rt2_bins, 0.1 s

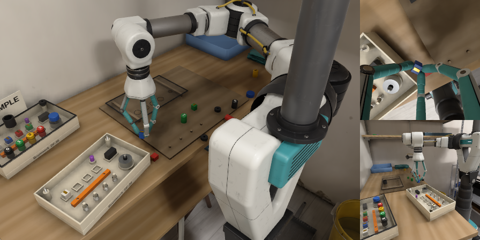R 435 -45 87, 0 0 -100, -86 -50 0, 12, tips 0 -19 200, 6 6 199, -6 6 199. Base. Camera -127 376 711, 54 -55 -64, -71 -70 0

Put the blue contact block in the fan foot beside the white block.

0 129 147 128 128 128 121 255 128 128 128 128 128 128 128 128 128 128 128 128
